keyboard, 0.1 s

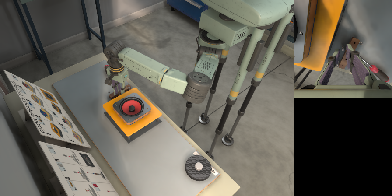R -128 868 802, 0 100 1, -87 0 50, 19. Base. Camera 921, 0 75 66, 100 0 0

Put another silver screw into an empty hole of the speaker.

> x11
